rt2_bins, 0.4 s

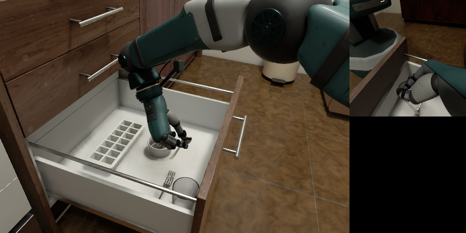R 538 -176 213, -50 -46 -74, -30 89 -35, 0, tips 15 39 125, 16 52 126, 6 45 63. Camera 337 252 625, 39 -72 -58, -86 -51 6

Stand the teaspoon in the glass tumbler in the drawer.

0 110 129 130 163 157 152 255 127 125 129 128 132 129 128 129 127
